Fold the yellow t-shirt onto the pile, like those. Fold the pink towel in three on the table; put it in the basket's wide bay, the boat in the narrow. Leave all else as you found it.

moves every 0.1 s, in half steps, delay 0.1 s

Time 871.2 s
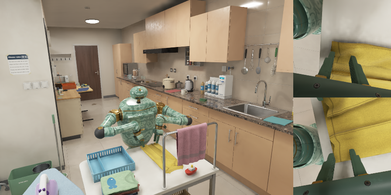C513 R484701633530594515545500411033e403649591 L513701648479597489545500410033e591661678

R500508500 L500510502
R500512500 L498516502
R500514500 L498518502
R500514500 L500516502
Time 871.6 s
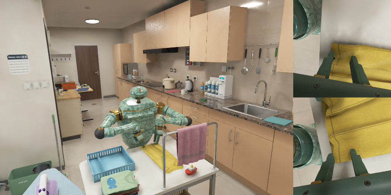C513 R484703633530594515545500411036e403650592 L513703648479597490545500411036e591663678

R500512500500502500500 L500512502
L500508502
L500502500
hold
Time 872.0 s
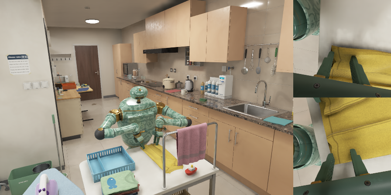C513 R484705633530594515544500410036e403651592 L513706648478597489545500410036e591665679

hold
R500500502
L498500500
R502502502 L498502500
R502504502 L498504502
R502504502 L500504502
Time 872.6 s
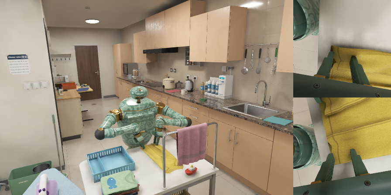C513 R485705633530594515544500410036e403652592 L513706648479597489545500410036e591665679

R500504502 L498504500
R500504500 L498506500
hold
hold
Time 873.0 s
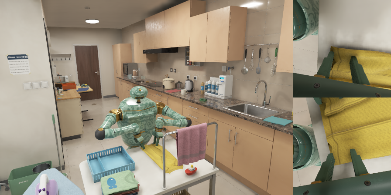C513 R485706633531594515544500410036e404652592 L512707648479597489545500410036e590666679

R500504502
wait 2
R502504500500500500495 L500504500500500500495
L500504498
R502504498502500500495 L501504496500500500495
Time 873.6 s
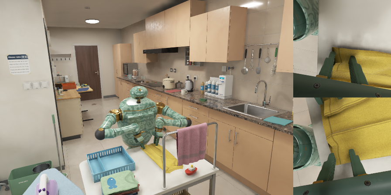C513 R485706633531594515544500410031e404652592 L512707648479597489545500410031e590666679

R503504496 L503504496
R503504495500500500495 L503504495500500502494
R503504495 L503504495
R503504495500500500495 L503504495500500500496
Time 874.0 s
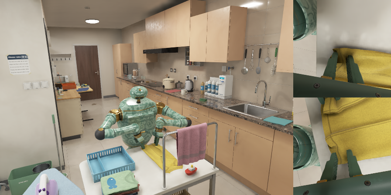C513 R485706632531594515544500410021e404652592 L513707647478597489544500410021e590666680

R503504495 L503504495
R503504495500500500495 L503502495500500500494
R503504495 L504504493
R503504495500500500494 L503504495500500500494
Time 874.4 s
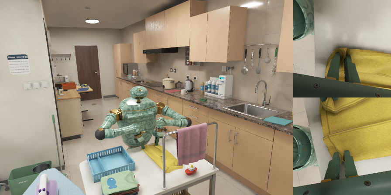C513 R486706631531594515544500410012e404652592 L513707646478597490544501410012e591666680

R503504495500500500494 L504502493498500500494
R503504495 L504504493
hold
R501504496
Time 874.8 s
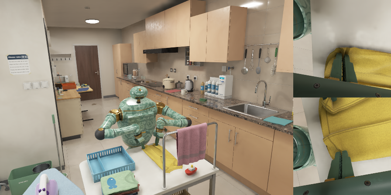C513 R487706631531594516544500410003e404652592 L514707645478597489544500410004e591666680

hold
R500506498
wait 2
R500500498 L501498496
R500496498 L503494496500500498500
R501490496 L503488496
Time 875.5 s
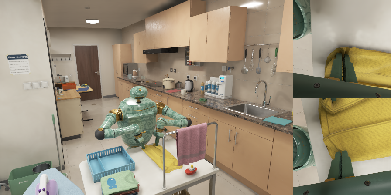C513 R487706630531594516544500410003e404652592 L514707645478597489544500410004e591666680

R501484496 L503482496
R502478492 L506476493
R504476491 L506474491
R507472487500500502500 L508470489
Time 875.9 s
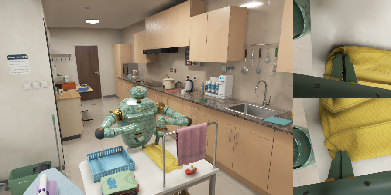C513 R487703629531594515544500410003e403650592 L515703644479597489544500410004e591663679

R507468485 L509468487
R507462483 L512462482
R509458477 L515458478
R512456472 L517454475
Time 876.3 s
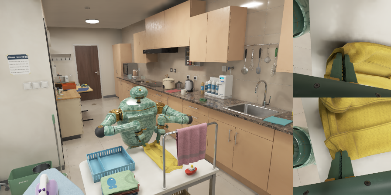C513 R488696626530594515544500410003e404646591 L517696640479597489545500410004e592657677

R515452464 L519450469
R518454463 L521452466
R518458463 L522456464
R518464463 L521462466e496482491
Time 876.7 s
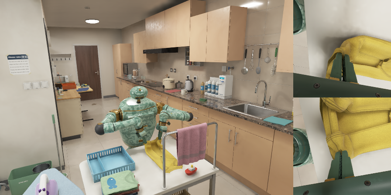C513 R491686618530594515544501410003e405640591 L521686634479597489544500410004e593649676

R518466463 L519468465
R519470465 L519472465
R517476467498500500500 L519476467
R515480468 L518480471
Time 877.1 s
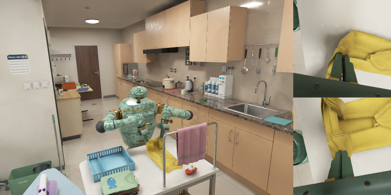C513 R495679610530594516545501410003e408636590 L526679626479597490544500410004e592645674

R514484472 L516482473
R513488476 L513486476
R510490480 L510490482
R504494489 L506494491
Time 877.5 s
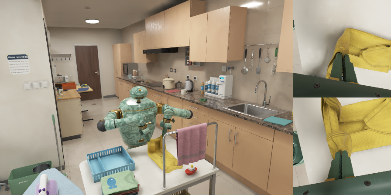C513 R498675604530594515545500410003e410633590 L529676620479597490544500410004e591643673

hold
hold
hold
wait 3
B501500499
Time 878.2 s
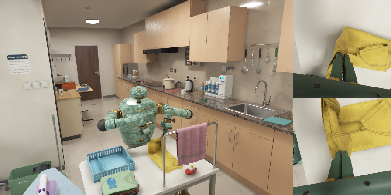C513 R499675602530594515544500410003e411633590 L530675618479597489545500410004e591643672

B504500499
B508501500
B511501500
B514500500
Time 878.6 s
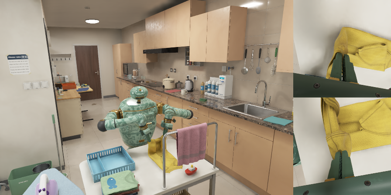C513 R500675600530594515544500410003e411633589 L531675616479597489544500410004e592643671

B517500500
R500498500 B519500500
B519500500
B519501500
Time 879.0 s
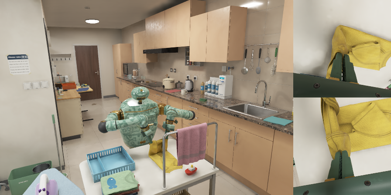C513 R503675594530594515544500410003e414633582 L534675609479597489544500410004e595643664

B518501499
B517500499
B514500500
B511500500
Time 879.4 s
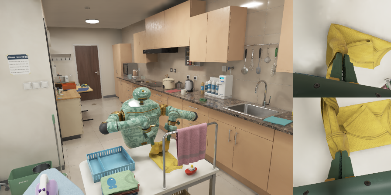C513 R506675587530594515544500410003e418633576 L537675603479597489544500410004e598643657

B507500500
hold
hold
hold
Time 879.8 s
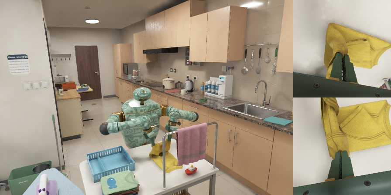C513 R507675585530594515544500410003e419633573 L538675600479597489544500410004e599643654

hold
R500500500 L500500500
R503502495502500500500 L503502495502500500500
R507504487 L507504487
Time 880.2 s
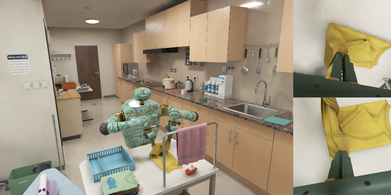C513 R508675585530594515544500410003e419633573 L538675600479597489544500410004e599643654

R510508480504498503500 L510508480504500501500
R513510478505498505500 L513510478505502503500
R513512474505500505500 L513514474505500503500
R516516471505500503500 L516516471506500501500
